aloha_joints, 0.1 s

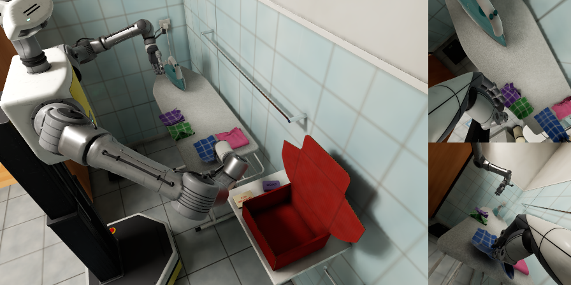R joints 55 54 -98 88 7 31 47, 575 -100 97, 4 47 -88, 8 88 47, 0, tips 17 41 135, 26 54 136, 6 53 136, -12 52 132. L joints 8 69 5 100 102 -98 107, 503 484 261, 0 -93 -38, 1 -38 93, 22, tips 15 -31 134, 25 -69 136, 7 -70 135, -11 -70 131. Torso joints 898. Base. Camera 283 -881 999, 24 67 -70, 92 -39 -6
[0.134, 1.209, 0.090, 1.749, 1.776, -1.713, 1.862, 0.21, 0.015, -0.031, 0.134, 0.025, -0.069, 0.136, 0.007, -0.070, 0.135, -0.011, -0.070, 0.131, 0.965, 0.946, -1.707, 1.532, 0.119, 0.542, 0.812, 0.00, 0.017, 0.041, 0.135, 0.026, 0.054, 0.136, 0.006, 0.053, 0.136, -0.012, 0.052, 0.132, 0.898, 0.000, 0.000, 0.000]

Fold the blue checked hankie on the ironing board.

[0.134, 1.209, 0.089, 1.749, 1.776, -1.713, 1.862, 0.21, 0.015, -0.032, 0.134, 0.025, -0.069, 0.136, 0.007, -0.070, 0.135, -0.011, -0.070, 0.131, 1.014, 0.974, -1.745, 1.548, 0.100, 0.554, 0.850, 0.00, 0.019, 0.058, 0.129, 0.023, 0.044, 0.132, 0.006, 0.047, 0.134, -0.012, 0.052, 0.132, 0.898, 0.000, 0.000, 0.000]
